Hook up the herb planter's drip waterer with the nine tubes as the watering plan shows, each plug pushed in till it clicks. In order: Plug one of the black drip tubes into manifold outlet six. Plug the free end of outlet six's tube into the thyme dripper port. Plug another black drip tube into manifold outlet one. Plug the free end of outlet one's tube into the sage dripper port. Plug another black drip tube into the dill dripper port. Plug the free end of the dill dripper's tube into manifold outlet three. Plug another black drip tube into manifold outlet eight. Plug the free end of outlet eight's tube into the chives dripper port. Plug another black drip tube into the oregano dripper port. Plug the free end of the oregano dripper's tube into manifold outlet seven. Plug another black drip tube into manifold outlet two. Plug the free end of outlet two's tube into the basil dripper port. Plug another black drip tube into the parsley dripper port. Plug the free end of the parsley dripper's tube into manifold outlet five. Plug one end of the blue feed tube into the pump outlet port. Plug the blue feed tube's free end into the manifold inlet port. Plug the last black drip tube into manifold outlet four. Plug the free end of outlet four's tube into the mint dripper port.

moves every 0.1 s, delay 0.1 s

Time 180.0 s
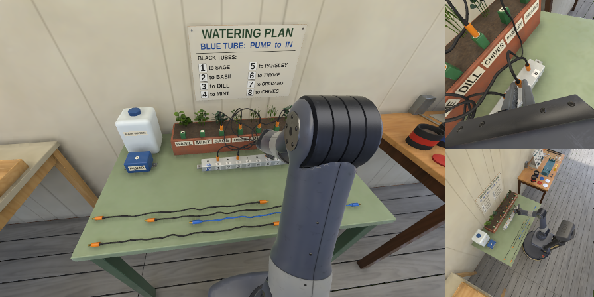C541 R562637400541571558582500443012e537539302 E494541

R503502508
R502501503
R501500501
hold
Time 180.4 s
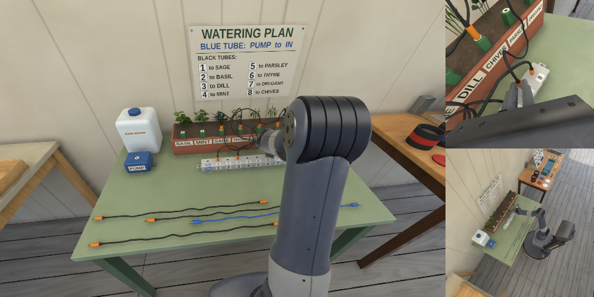C541 R563638403541570558582500443012e538540305 E494541

hold
hold
hold
R501503499
R501506499
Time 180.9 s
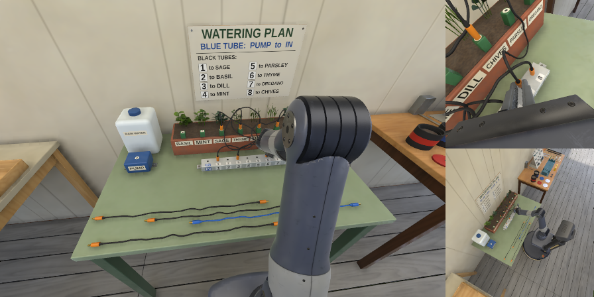C541 R563638403541570558582500443012e538541305 E494541

R500507500
R500506500501500500500
R500506500
R500506499
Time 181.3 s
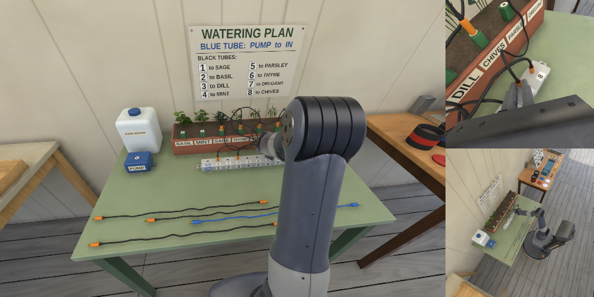C541 R563641403541570559582500443012e538542307 E494541

hold
hold
hold
R501506500
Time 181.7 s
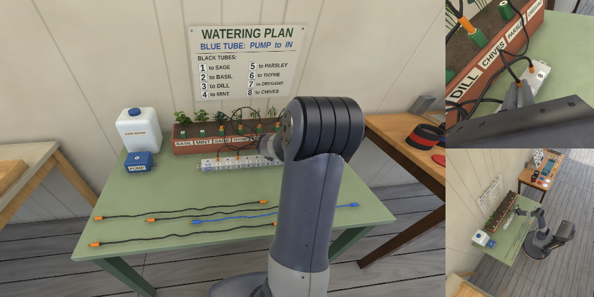C541 R563641403541569559582500443012e538542307 E494541

R501509500
R500510499
R500513498
R500513499
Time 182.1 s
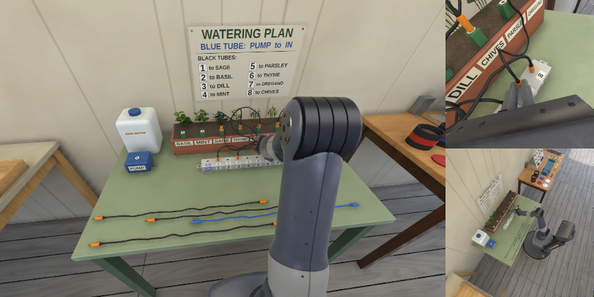C541 R563643403542568560582501443012e538542309 E494541

R500512499
R500505499
R501502499
hold
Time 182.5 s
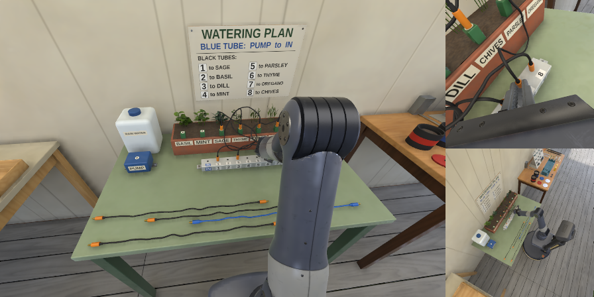C541 R563644403541569560582500443012e538543309 E494541

hold
R500501499
R500500499499500500513
hold
hold
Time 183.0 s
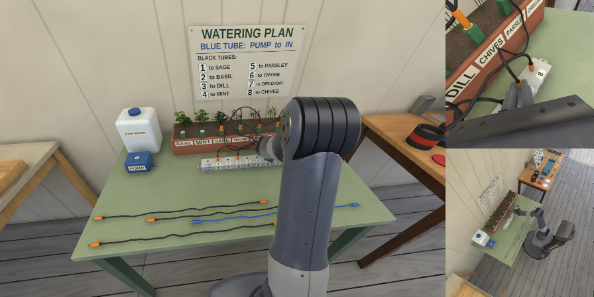C541 R563644403541569559582500443018e538543308 E494541

hold
R500499498
R498494494
R494488490
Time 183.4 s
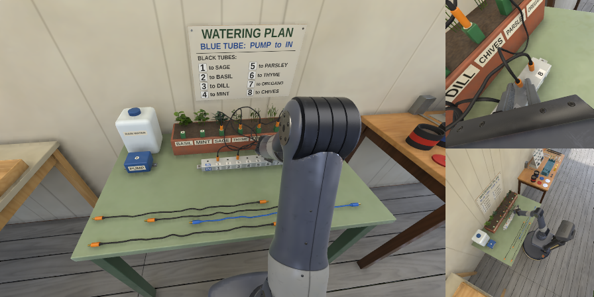C541 R563644402541570559582500443025e537542307 E494541

R489481484499500501500
R487478479497500502500
R490480481493500505500
R494486486488500509500
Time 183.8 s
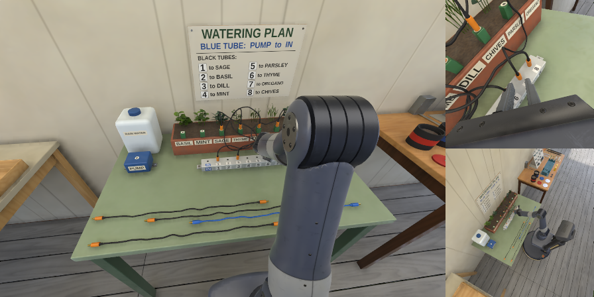C541 R558635395539573556582500443025e536537297 E494541

R495490489485499510500
R495490490484497511500
R496491489484497511500
R496492488485496510500
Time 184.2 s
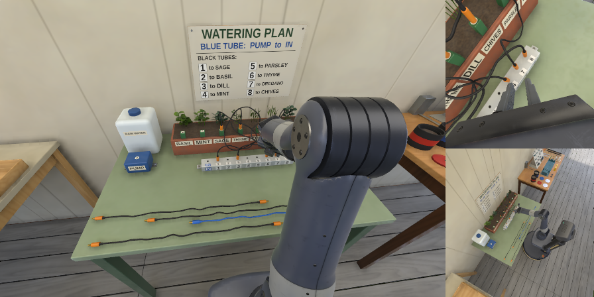C541 R556630390526588539583500445025e538536294 E494541

R497493487485495510500
R498494486484494510500
R500497486484494509500
R500499487485493508500
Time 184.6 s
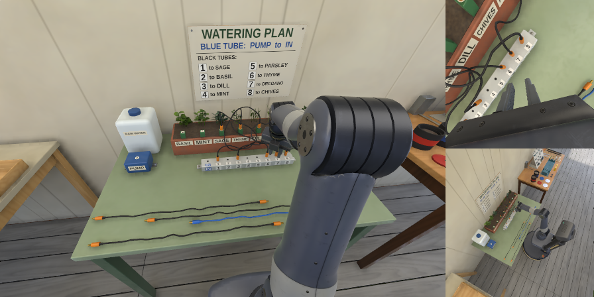C541 R555628384510598518588500452025e540537297 E494541

R498501487485492507500
R497501486484491507500
R496502486485490506500
R496502488486489505500
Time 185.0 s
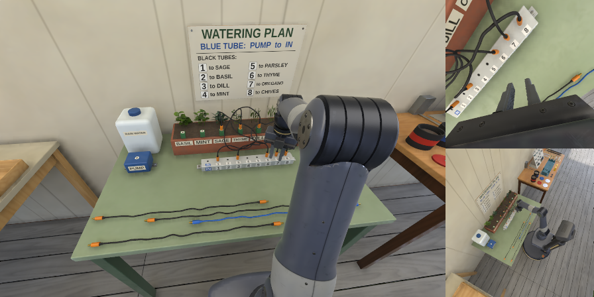C541 R554628378498600495593500463025e543540303 E494541

R495502488486488504500
R495503489487488504500
R494503489487487503500
R494503489488486502500
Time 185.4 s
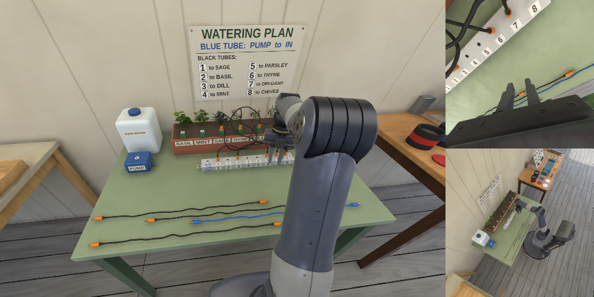C541 R551629373495597474598500481025e543544310 E494541

R494503489489485501500
R494503489489484500500
R493503490490484499500
R494504490491484499500
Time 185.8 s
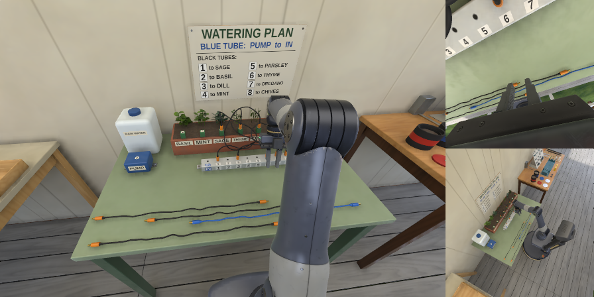C541 R549631369502591458600500505025e540547315 E494541

R493503489491483499500
R493503489492483499500
R494504490493483498500
R494504490494483497500
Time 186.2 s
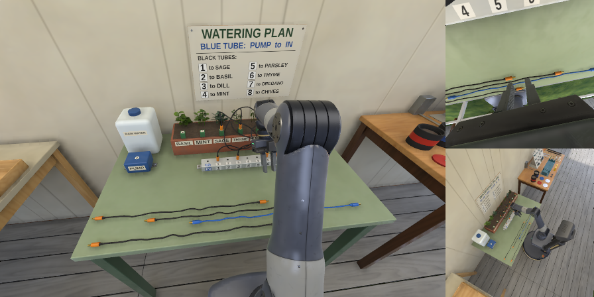C541 R546633364516584449595500530025e536548317 E494541

R493503490495483497500
R493503490495482498500
R494504490496482498500
R494504490496482497500
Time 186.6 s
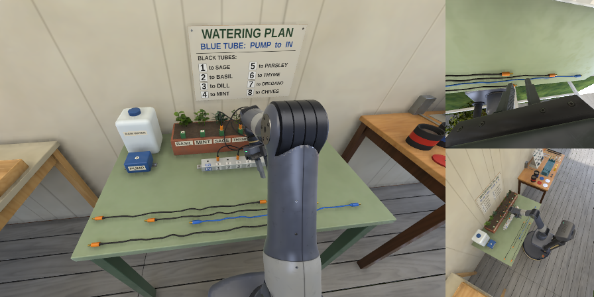C541 R542635360533579449584500555025e530547316 E494541

R493503490497482497500
R493503491498482498500
R493503491498482498500
R493504490498481498500
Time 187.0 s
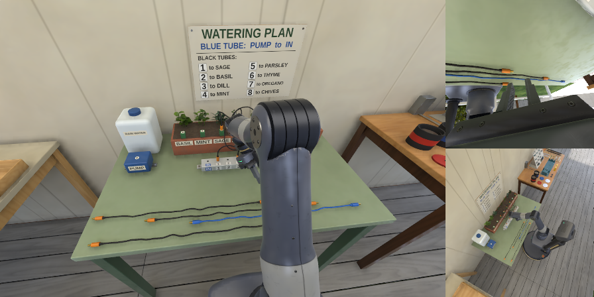C541 R539636356550575457565500576025e525545312 E494541

R493504490499481498500
R493504491499482498500
R493504491499482498500
R493504490499482499500
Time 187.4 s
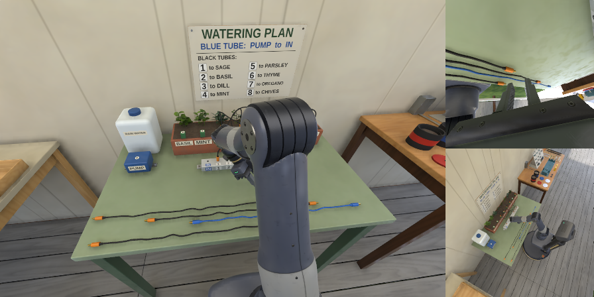C541 R536638352563573472541500591025e521542306 E494541

R493504490500481499500
R493504491500481499500
R493504491500481500500
R493504491500482500500
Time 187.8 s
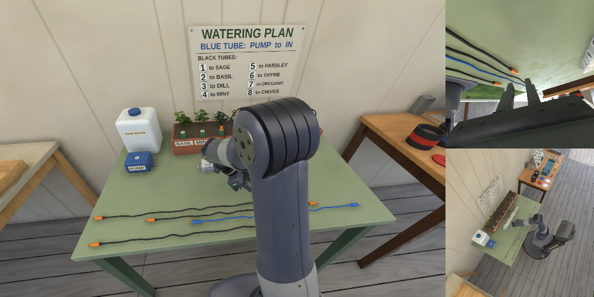C541 R533640348570571491513500599025e519539298 E494541

R492504489500484500500
R492505489500487500500
R493504490500491500500
R495503493
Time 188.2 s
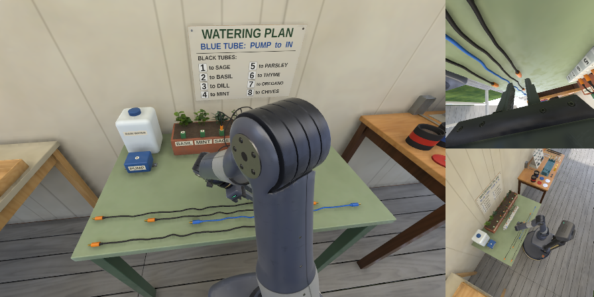C541 R529642344570571507490500599025e518537292 E494541

R498501496
hold
hold
R500500500
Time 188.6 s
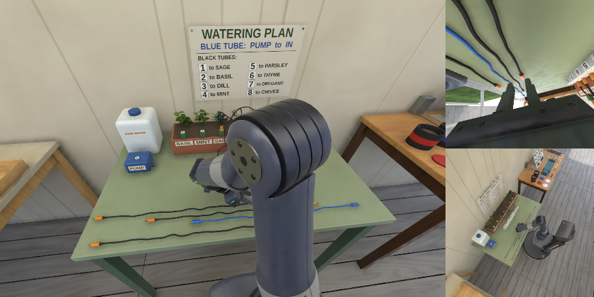C541 R528643343570571508489500599025e517537292 E494541

hold
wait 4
R502500500
hold
hold
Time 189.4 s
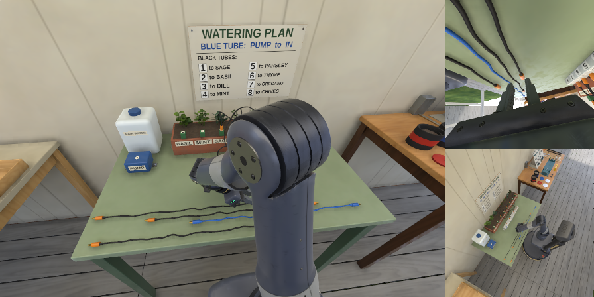C541 R528643343570571508489500599025e517537292 E494541

hold
R506502501500500500497
R513505502
R518508503
R520509504
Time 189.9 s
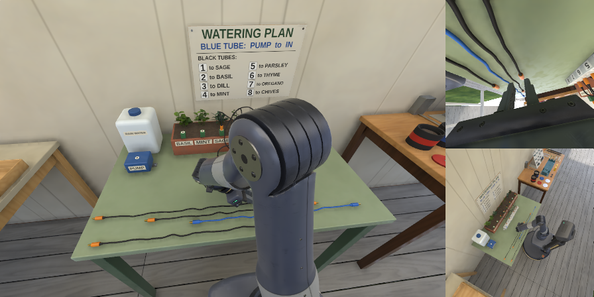C541 R531645343570571508489500599022e518538294 E494541

R519509504
R514509502
R509509501
R505509501
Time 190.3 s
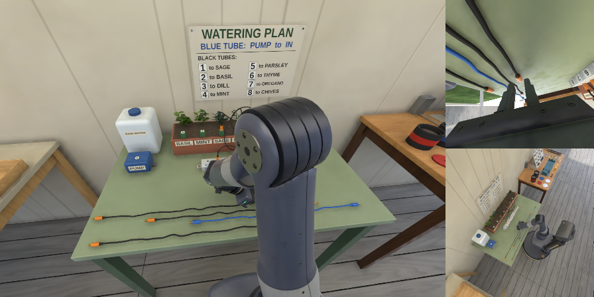C541 R538649345570571508489500599022e519539297 E494541

R503507500
R501505500
hold
hold
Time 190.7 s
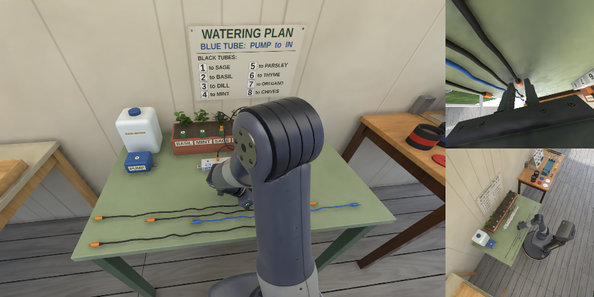C541 R539652345570571508489500599022e519540299 E494541

R501499499500500500478
hold
hold
R500500500
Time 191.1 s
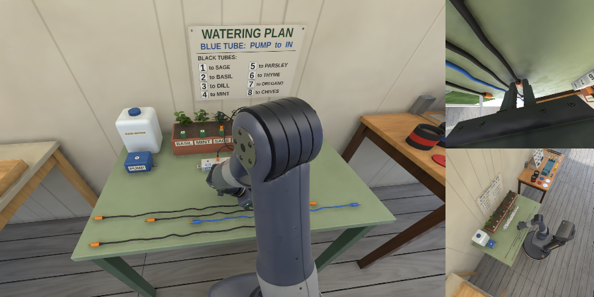C541 R539652345570571508489500599012e519540299 E494541

hold
hold
R498493502
R496486505500501501500
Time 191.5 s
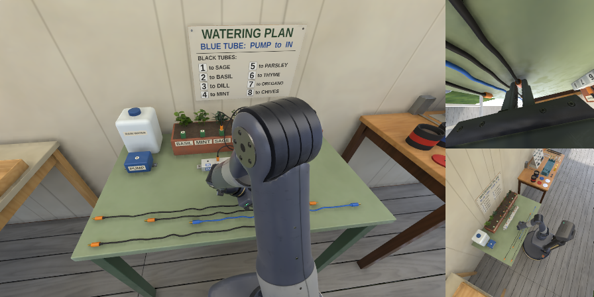C541 R539651346570571508489500599012e519539298 E494541

R493482508500504506500
R491481510499508512500
R490483512500510515500
R490486513500510515500
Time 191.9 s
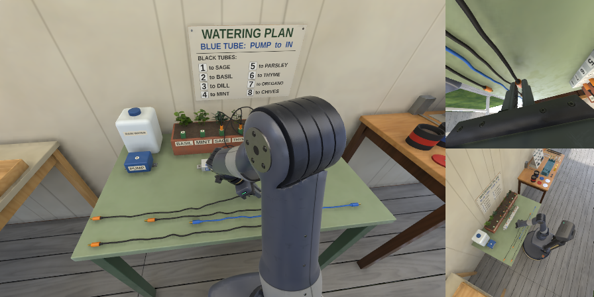C541 R535643350559581501499500600012e524537294 E494541

R490489514500510515500
R489490515501510515500
R489491515502510515500
R489492514503509515500
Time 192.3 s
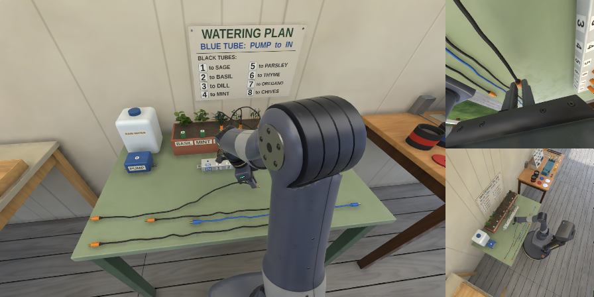C541 R530639357539592494515500599012e527536294 E494541

R489493514504510515500
R489495514504510514500
R489496515504510515500
R489496515504510515500
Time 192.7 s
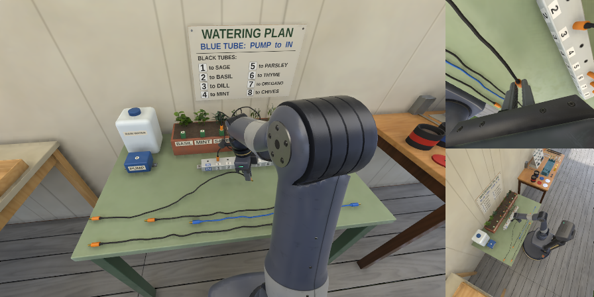C541 R525636363516599495530500596012e530536294 E494541

R489495514505510514500
R489496514506510514500
R489496514507510514500
R490497514507510514500
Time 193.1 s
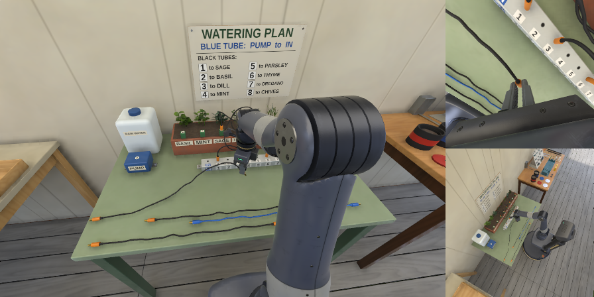C541 R519634370495600503544500590012e532536294 E494541

R491497513507510514500
R491498513508510513500
R491498514509510512500
R491498514509510513500
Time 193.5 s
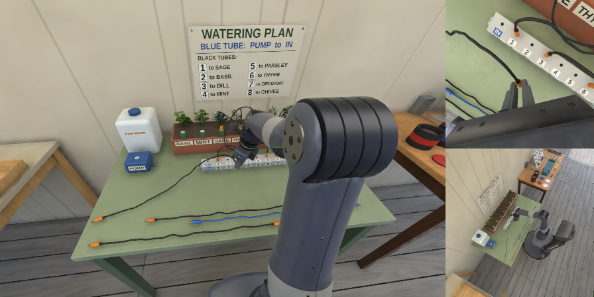C541 R515634376476596517557500582012e534535293 E494541

R491499514509510512500
R492500514510510512500
R493501514511509511500
R494503515511510511500
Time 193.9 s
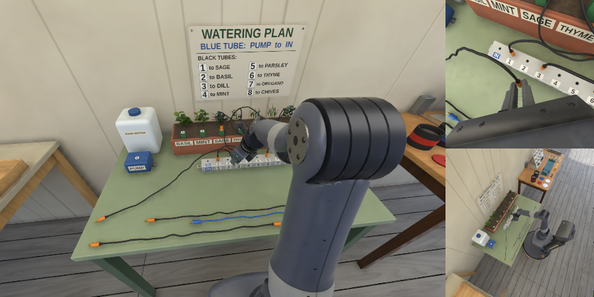C541 R511634383464586535569500572012e535535292 E494541

R495504515511510511500
R496504515511510510500
R495505517509508508500
R494506518507506505500
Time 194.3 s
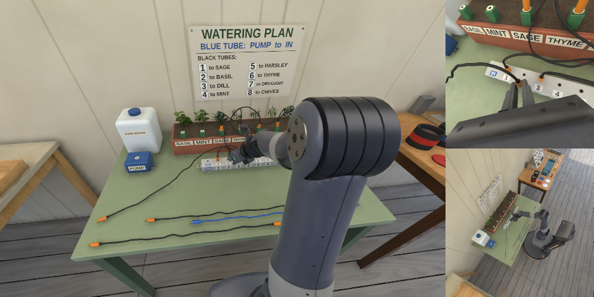C541 R509636390458574553579500562012e535536296 E494541

R494506516
R495504511
R497502507
R499500504500500501500
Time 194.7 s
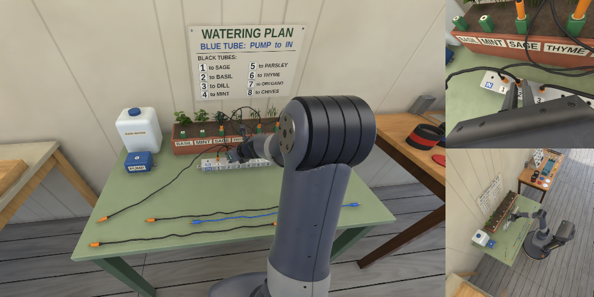C541 R507638395458571556580500560012e534538301 E494541

hold
R500500500
hold
hold
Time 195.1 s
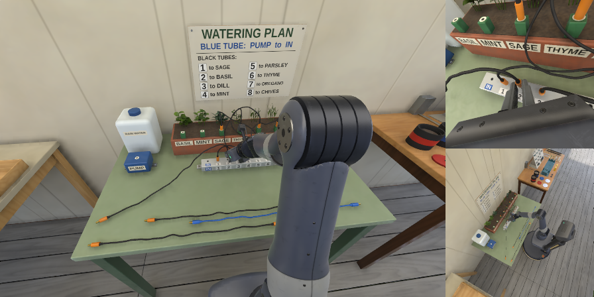C541 R506638396458571556580500560012e534539301 E494541

hold
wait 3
R501502500501500500500
R502505499
R502506499
